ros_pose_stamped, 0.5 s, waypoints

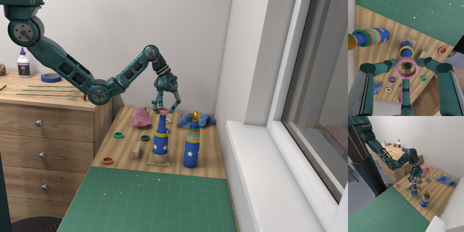R 551 -223 256, 0 0 -100, -71 71 0, 51, tips 0 -32 152, 30 17 152, -30 17 152. Base. Camera -141 -1241 759, 54 74 -40, 82 -56 9
pose: {position: {x: 0.5509, y: -0.2234, z: 0.2558}, orientation: {x: -0.382, y: 0.924, z: 0.001, w: 0.000}}
gripper: {position: 0.0510}
thumb: {thumb_x: 0.0000, thumb_y: -0.0322, thumb_z: 0.1525}
index: {index_x: 0.0301, index_y: 0.0174, index_z: 0.1519}
middle: {middle_x: -0.0299, middle_y: 0.0173, middle_z: 0.1521}
base: {forward: 0.0000, left: 0.0000, turn_left: 0.000}

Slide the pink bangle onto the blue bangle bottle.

pose: {position: {x: 0.5506, y: -0.2236, z: 0.1907}, orientation: {x: -0.382, y: 0.924, z: 0.001, w: 0.001}}
gripper: {position: 0.0363}
thumb: {thumb_x: 0.0000, thumb_y: -0.0292, thumb_z: 0.1515}
index: {index_x: 0.0241, index_y: 0.0154, index_z: 0.1504}
middle: {middle_x: -0.0234, middle_y: 0.0153, middle_z: 0.1511}
base: {forward: 0.0003, left: 0.0000, turn_left: 0.000}
